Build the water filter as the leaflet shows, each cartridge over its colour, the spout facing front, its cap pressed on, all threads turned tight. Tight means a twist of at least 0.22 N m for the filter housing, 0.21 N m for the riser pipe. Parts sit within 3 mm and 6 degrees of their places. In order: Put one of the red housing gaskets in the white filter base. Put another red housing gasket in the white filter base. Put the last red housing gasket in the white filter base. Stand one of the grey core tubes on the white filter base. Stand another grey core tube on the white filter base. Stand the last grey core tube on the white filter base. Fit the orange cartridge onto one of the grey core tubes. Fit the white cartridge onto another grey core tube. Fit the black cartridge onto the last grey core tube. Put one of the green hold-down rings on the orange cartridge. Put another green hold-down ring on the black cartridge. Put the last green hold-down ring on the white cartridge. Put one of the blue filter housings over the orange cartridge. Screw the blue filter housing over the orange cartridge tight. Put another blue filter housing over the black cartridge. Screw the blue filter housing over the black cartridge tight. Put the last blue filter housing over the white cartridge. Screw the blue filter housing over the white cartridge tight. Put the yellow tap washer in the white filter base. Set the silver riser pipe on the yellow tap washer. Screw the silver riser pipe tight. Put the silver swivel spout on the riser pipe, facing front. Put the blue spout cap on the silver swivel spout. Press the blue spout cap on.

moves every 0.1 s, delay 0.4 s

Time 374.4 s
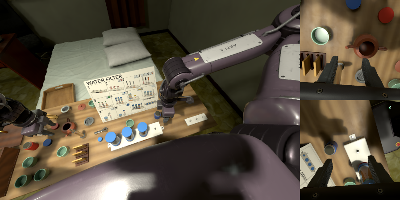C557 R527632315499600500510500400066e598536316 L371643295500600500468500595044e373546226

R511501504501496499500
hold
R499499499
hold
B501503500
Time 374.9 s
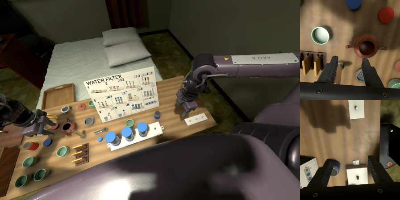C557 R546635322499600500532500405066e613543303 L371643295500600500468500595044e373546227

B502511500
B503523500
B505536500
B507545500
B508551500
